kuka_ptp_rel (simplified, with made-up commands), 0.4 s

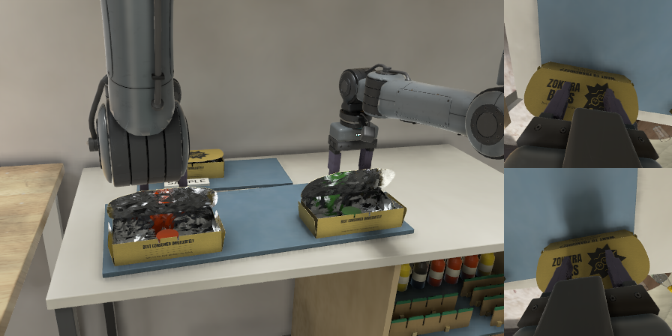R joints -2 0 -6 92 -2 -90 8, 423 -206 975, 2 0 -100, 0 -100 0, 64. L joints 2 1 2 88 -46 -89 44, 425 209 974, 2 0 -100, 0 -100 0, 64. Torso joints 708. Base. Camera -412 268 1387, 88 -26 -39, -27 -96 2

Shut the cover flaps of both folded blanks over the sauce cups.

R: PTP_REL {A1 6.47, A2 -1.18, A3 1.15, A4 -12.79, A5 -0.20, A6 -0.96, A7 -0.79}
L: PTP_REL {A1 6.99, A2 0.25, A3 -0.33, A4 -14.03, A5 -1.07, A6 -0.58, A7 1.23}
